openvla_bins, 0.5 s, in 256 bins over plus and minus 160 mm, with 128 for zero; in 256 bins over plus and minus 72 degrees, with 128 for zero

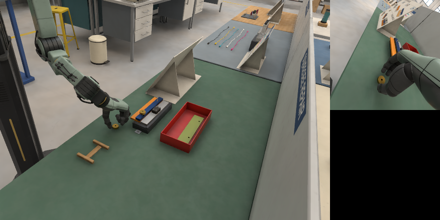R -223 58 1064, -10 81 57, 74 -33 59, 37, tips 20 28 149, 30 84 150, 8 84 150, -13 48 79. Base. Camera 712, 10 -81 -57

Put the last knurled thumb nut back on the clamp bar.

127 135 133 130 120 123 82 128 128 128 128 128 128 128 128 128 128 128 128 128 128 128
